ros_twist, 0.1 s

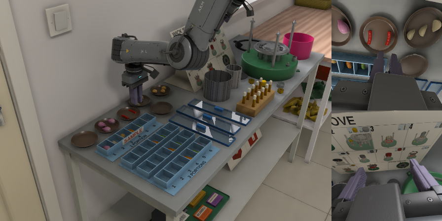R 350 -278 256, 48 -7 -87, 8 -99 12, 94. L 419 241 72, -1 0 -100, -5 -100 0, 15. Base. Camera -356 1075 739, 51 -67 -53, -80 -60 0

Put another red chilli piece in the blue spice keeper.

right_twist: {linear: {x: 0.000, y: 0.000, z: 0.000}, angular: {x: 0.00, y: 0.00, z: 0.00}}
right_gripper: {position: 0.094}
left_twist: {linear: {x: 0.091, y: -0.007, z: 0.003}, angular: {x: 0.00, y: 0.00, z: 0.00}}
left_gripper: {position: 0.015}
cmd_vel: {linear: {x: 0.000, y: 0.000}, angular: {z: 0.00}}
